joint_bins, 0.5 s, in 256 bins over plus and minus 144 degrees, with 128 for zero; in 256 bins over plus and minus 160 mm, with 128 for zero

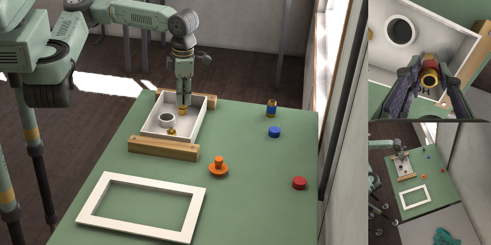R joints -90 100 79 122 75 94 -42, 576 185 68, 0 0 -100, -14 99 0, 29. Torso joints 613. Base. Camera 555 -1063 827, 2 82 -57, 100 -2 1

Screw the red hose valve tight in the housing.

129 125 127 128 129 130 185 1 128 128 128 128
